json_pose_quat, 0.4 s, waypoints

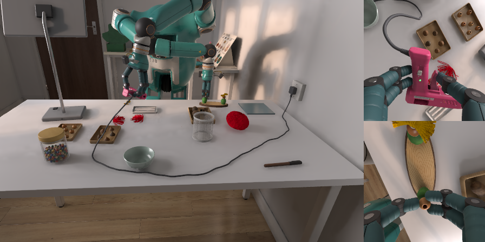R 257 259 54, 1 0 -100, 100 -7 1, 8, tips 0 -15 129, 12 9 131, -12 11 131. L 601 -47 176, 13 -23 -96, -49 -86 14, 37, tips 0 27 146, 12 -27 146, -12 -27 147. Base. Camera 1417 193 452, -90 -5 -43, -7 100 3
{"right": {"position": [0.257, 0.259, 0.054], "rotation": [0.004, 0.730, 0.683, 0.004], "gripper": 0.008, "thumb": [0.000, -0.015, 0.129], "index": [0.012, 0.009, 0.131], "middle": [-0.012, 0.011, 0.131]}, "left": {"position": [0.601, -0.047, 0.176], "rotation": [0.097, 0.959, -0.248, 0.091], "gripper": 0.037, "thumb": [0.000, 0.027, 0.146], "index": [0.012, -0.027, 0.146], "middle": [-0.012, -0.027, 0.147]}, "base": [0.000, 0.000, 0.000]}

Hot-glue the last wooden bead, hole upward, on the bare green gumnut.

{"right": {"position": [0.257, 0.259, 0.050], "gripper": 0.000, "thumb": [0.000, -0.012, 0.128], "index": [0.012, 0.007, 0.130], "middle": [-0.012, 0.008, 0.129]}, "left": {"position": [0.601, -0.047, 0.177], "rotation": [0.098, 0.959, -0.248, 0.091], "gripper": 0.022, "thumb": [0.000, 0.018, 0.144], "index": [0.012, -0.021, 0.145], "middle": [-0.012, -0.019, 0.146]}}
